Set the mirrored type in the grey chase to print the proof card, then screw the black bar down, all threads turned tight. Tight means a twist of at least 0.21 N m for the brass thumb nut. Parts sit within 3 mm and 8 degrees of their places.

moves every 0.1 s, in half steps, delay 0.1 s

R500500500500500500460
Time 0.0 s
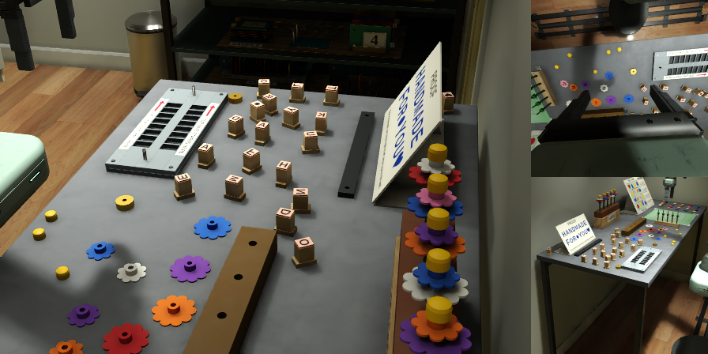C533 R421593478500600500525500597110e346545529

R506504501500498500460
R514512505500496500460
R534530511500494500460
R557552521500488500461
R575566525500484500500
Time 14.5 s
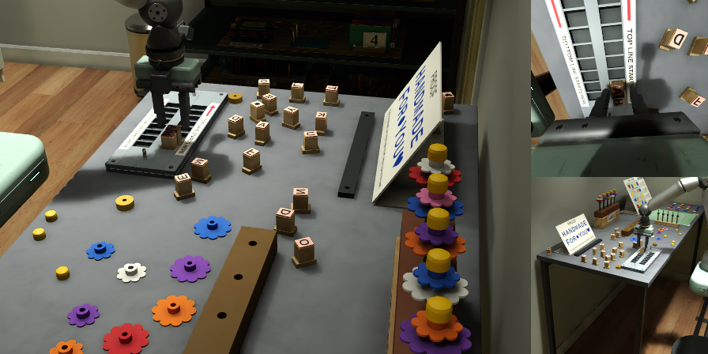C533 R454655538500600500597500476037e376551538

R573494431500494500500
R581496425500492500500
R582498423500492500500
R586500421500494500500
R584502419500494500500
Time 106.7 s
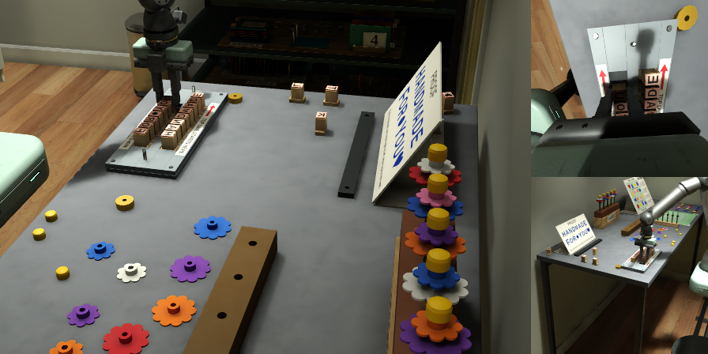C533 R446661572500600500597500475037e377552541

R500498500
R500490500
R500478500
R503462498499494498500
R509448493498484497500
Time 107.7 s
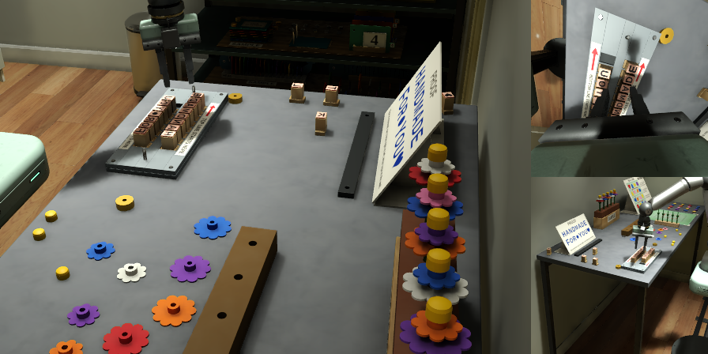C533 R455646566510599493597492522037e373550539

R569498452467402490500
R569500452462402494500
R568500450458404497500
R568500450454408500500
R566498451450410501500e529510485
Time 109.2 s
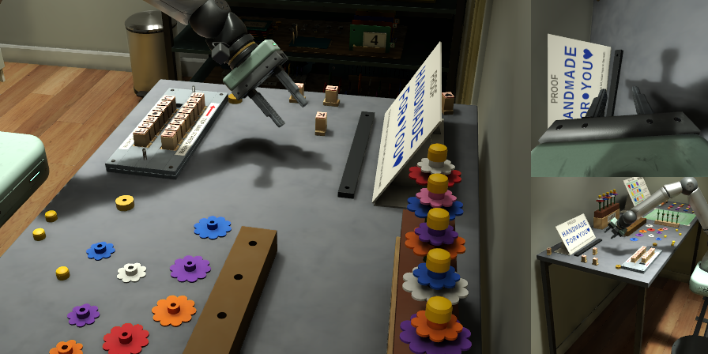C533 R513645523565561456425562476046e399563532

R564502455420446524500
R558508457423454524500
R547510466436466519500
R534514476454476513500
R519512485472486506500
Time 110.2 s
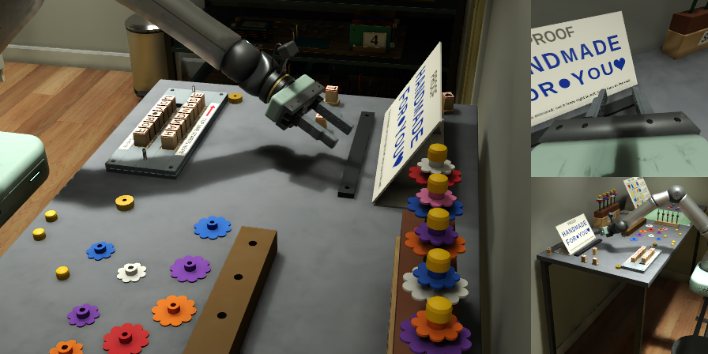C533 R530648511576541449444500417046e411573534

hold
B500502500
B500510500
B500520500
B500531500
B500540500
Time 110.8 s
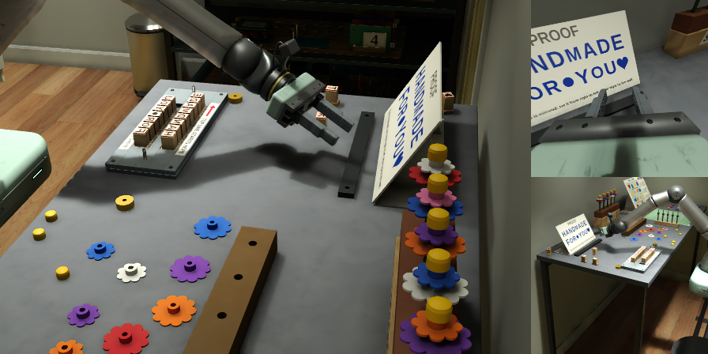C533 R531648514576541449444500417046e412573538

B500548500
B500555500
B500560500
B500563500
B500565499
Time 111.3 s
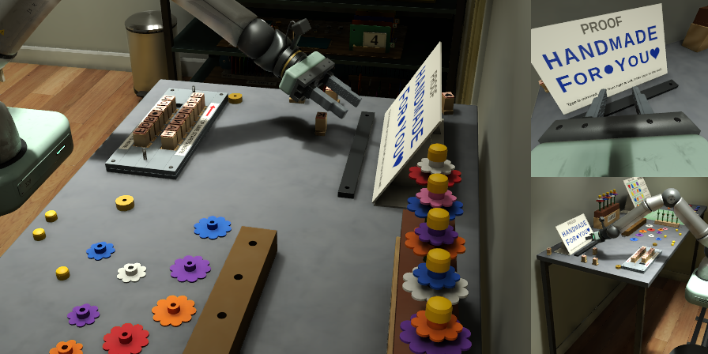C533 R538648545576541449444500417046e420573571

B500566499
B500564500
B500560500
B500556500
B500550500
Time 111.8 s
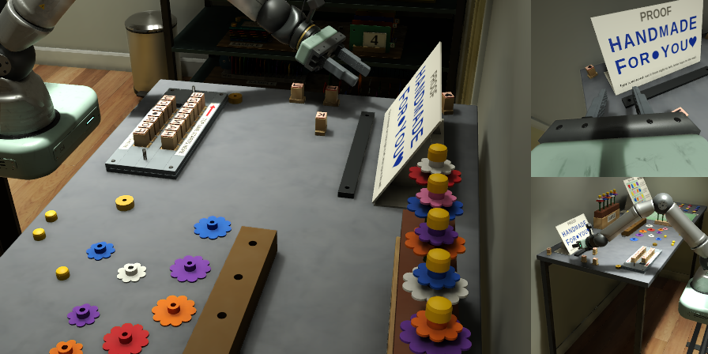C533 R546648576576541449444500417046e427573599

B500542500
B500533500
B500524500
B500513500
hold
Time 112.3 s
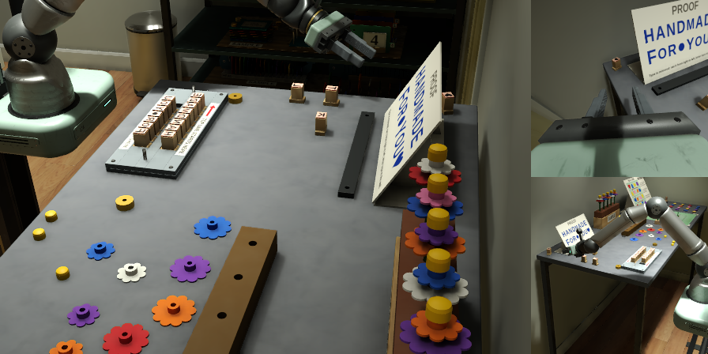C533 R552648598576541449444500417046e433573621

hold
hold
hold
hold
R506502495
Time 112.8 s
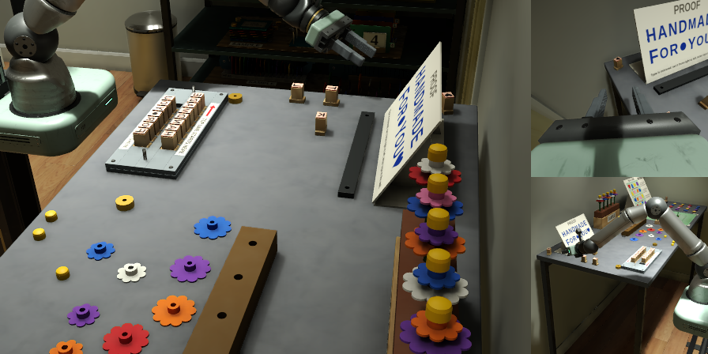C533 R552648597576541449444500417046e433573621

R517506489
R537514476
R556520464
R565526457
R567526456
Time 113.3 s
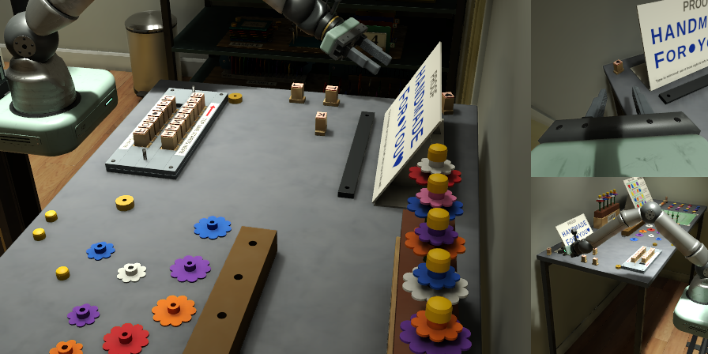C533 R563653590575541449444500417046e441583618

R568524455
R570524456
R565524460
R557520463
R544514471
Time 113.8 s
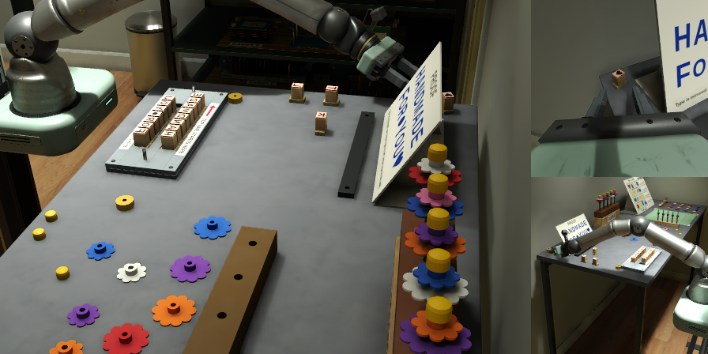C533 R581659578575541449444500417046e452603611

R528510484
R515504493
hold
hold
hold
R500500500
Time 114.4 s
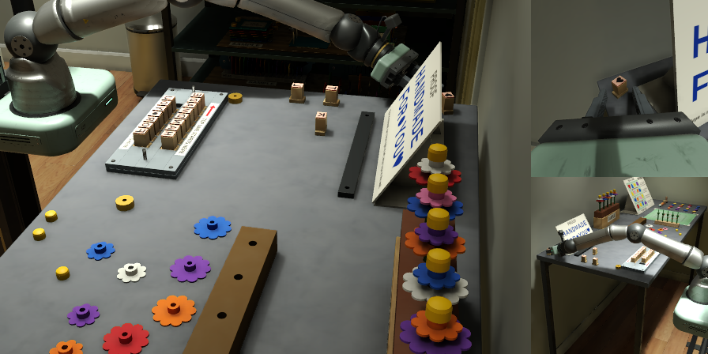C533 R585661576576541449444500417046e454609610

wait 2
R509504495
R517506489
R523510484
R525508483
R522508486499498498500
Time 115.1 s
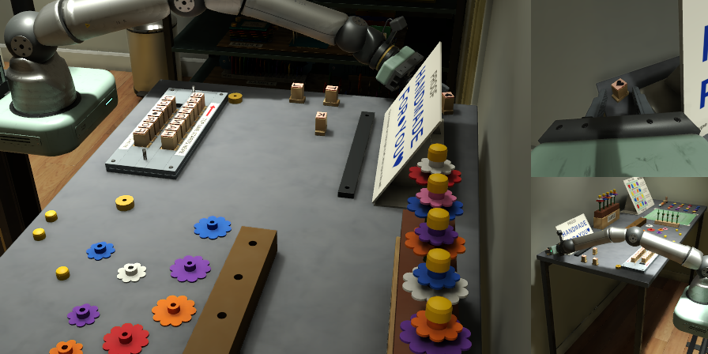C533 R589662574576541449444500417046e457619608

R516504488
R509500493
R505502496
R502502499
hold
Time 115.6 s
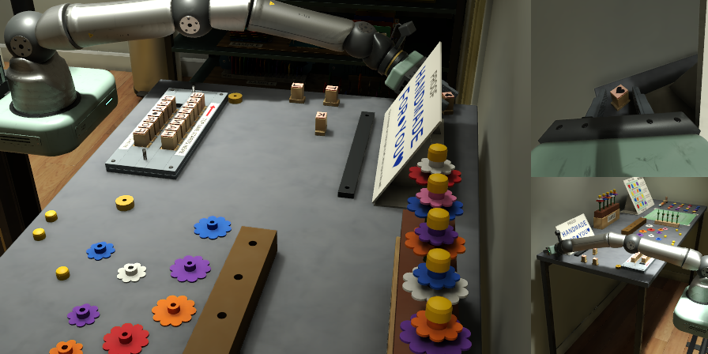C533 R592663571576540449445500417046e458625607

hold
R500500500500500500496
hold
R500500500500500500496
hold
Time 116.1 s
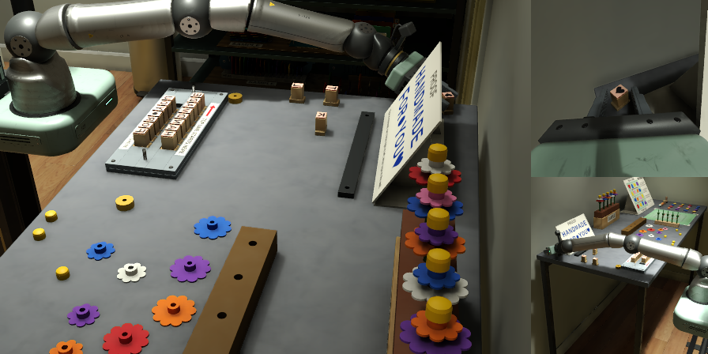C533 R592663571576540449445500417038e458625607

R500498500500500500496
hold
R500500500500500500496
hold
R500500500500500500496
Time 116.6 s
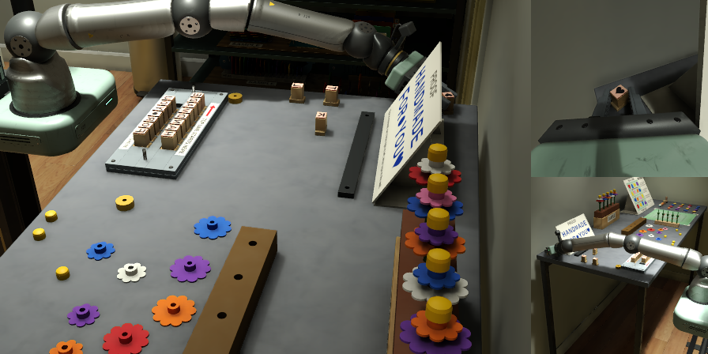C533 R592663571576540449445500417031e458625607

hold
hold
R498494501
R498488501
R497486502
R497492502
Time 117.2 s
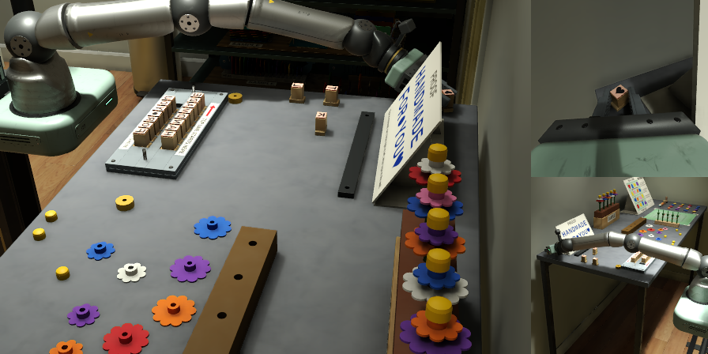C533 R592661571576540449445500417030e458623607

R497494502
hold
hold
hold
R492492506
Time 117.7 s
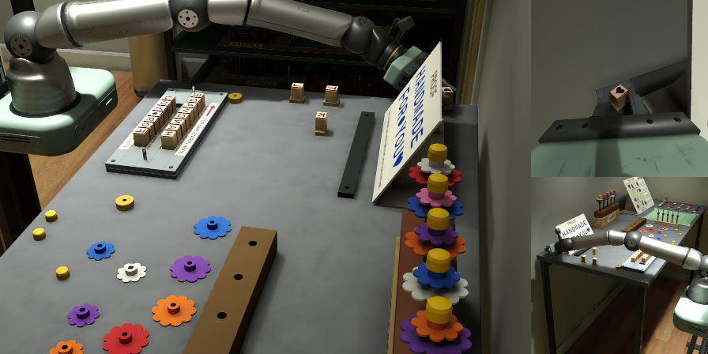C533 R591660572576540449445500417030e457621607

R480484513
R454470526501502502500
R429462535e458376520
R404460536501506502500e444370526
R389468530502510503500e438382528
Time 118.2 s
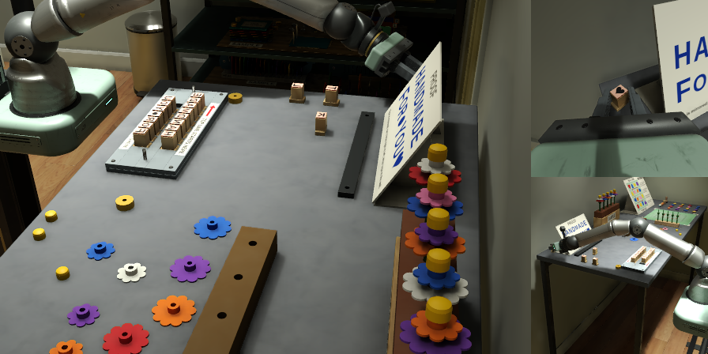C533 R576652579575541448443500418030e448594612

R383474519504516505500e436398525
R382480508504518505500e438414518
R383488492504522505500e440428511
R386492480504526505500
R391496468502528506500
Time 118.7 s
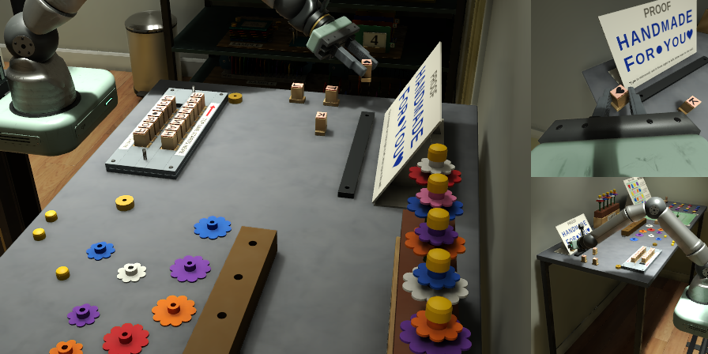C533 R544647579564545437429501429030e431571616

R394500458501530504500
R400504449502532503500
R406508441501532502500
R412512432498532501500
R416514428496532501500
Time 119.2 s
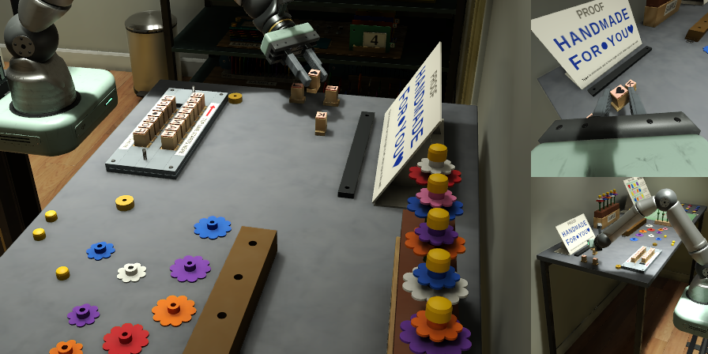C533 R517649565543546422412500452030e422564616

R423518423496532501500
R429524421494532499500
R437530422493530498500
R449534428493524498500
R464532444496518498500
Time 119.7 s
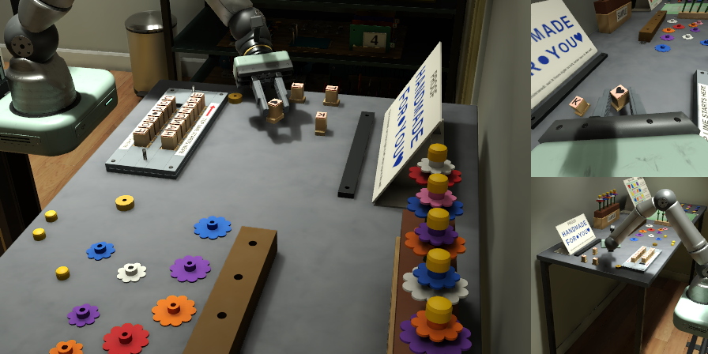C533 R500655546522542412403500476030e424565613

R479528463499510498500
R491518482500504500500
hold
R500500500
hold
hold
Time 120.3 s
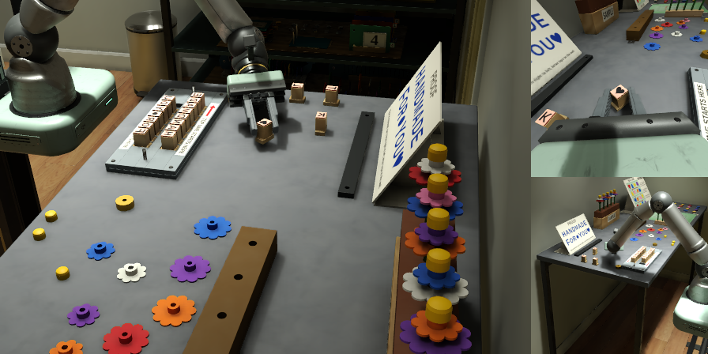C533 R496660538516541410402500483030e428569610

R500508500
R500514500
R500516500
R500512500
R500508500
R500504500
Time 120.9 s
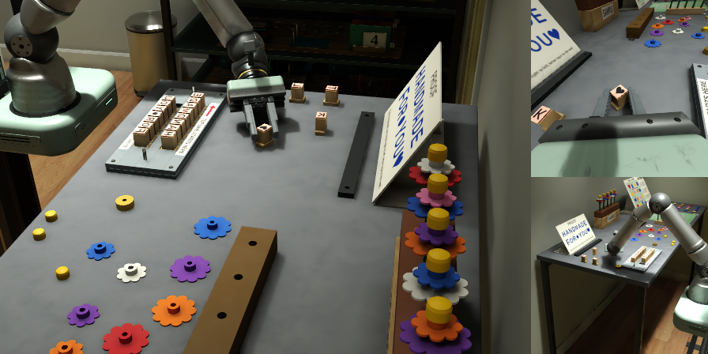C533 R496663538516541410402500482030e430571610

hold
hold
R500502500500502500516
hold
hold
hold
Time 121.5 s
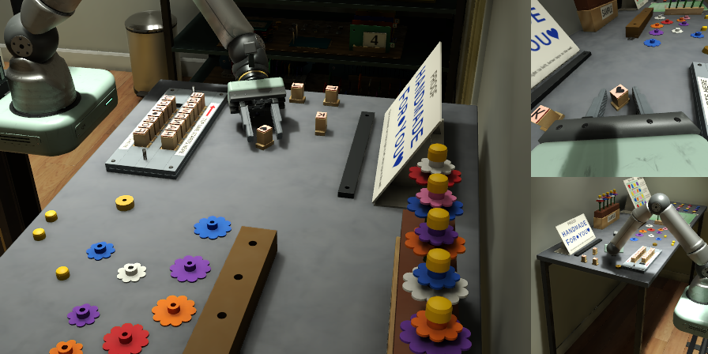C533 R496663538515540410401500483046e430571610

R500494503501498502500
R501486504504498502500
R499476506512498509500
R498468507526492520500
R498470507540486529500
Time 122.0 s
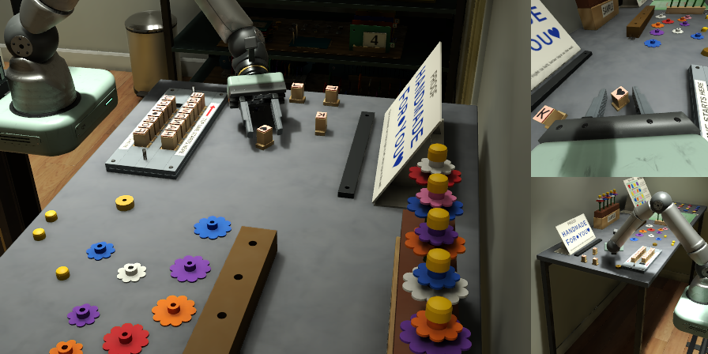C533 R496660540515547413402496481046e424566608

R498480504551480534500
R501490502554476534500
R501494502556472533500
R501502502556468530490
R500506500558466526500
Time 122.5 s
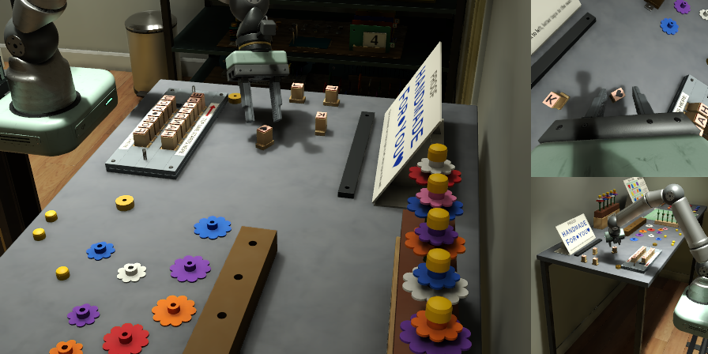C533 R495655540509585449413482455045e413563592

R501508502557468521500
R501508502552468518500
R500508503543472513500
R498506501532480508500
R498504501518490504500
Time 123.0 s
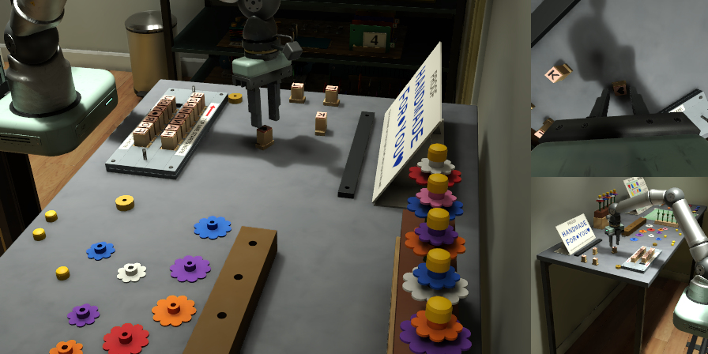C533 R496657541501600494432497427036e414572573

R498504501507496502500
hold
hold
hold
hold
hold
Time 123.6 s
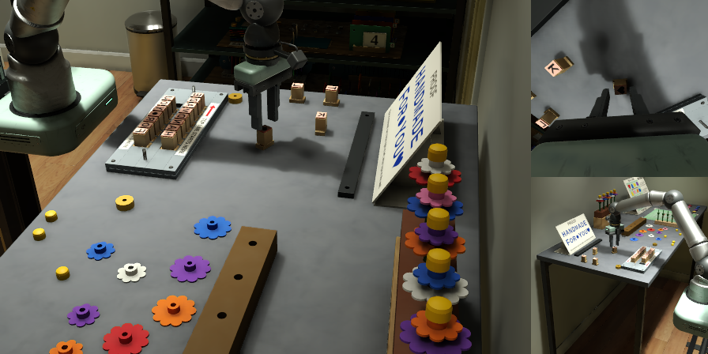C533 R495657541500600500434500425036e414573572

R499520498502498499500
R498536497502496499500
R498528497
R500508500500500500464
hold
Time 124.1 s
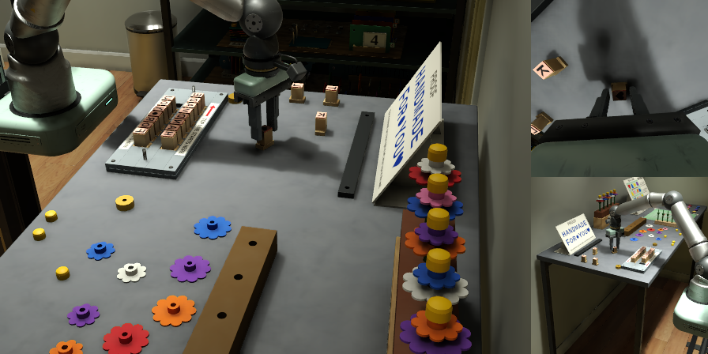C533 R495662541500600500435500424027e414575570

R500502500
hold
R500498500
R500484500
R500466500
R495450504498510501500
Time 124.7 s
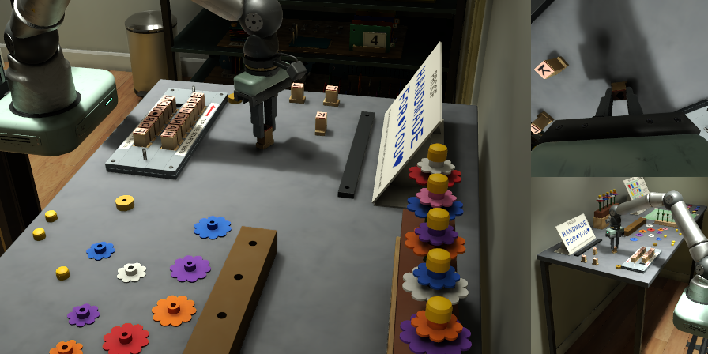C533 R495660541500600500435501424023e414574571

R491444507498526501500
R478450517500556500500
R467462526500582500500
R460476531500598500500
R460490533500604500500
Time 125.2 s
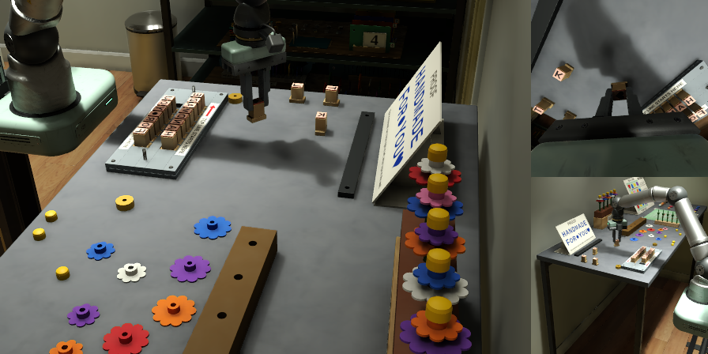C533 R490648544500600500410500455023e409566578

R457496533501608502500
R457498533501608502500
R459500532500608500500
R459500532500608500500
R457500533500608500500
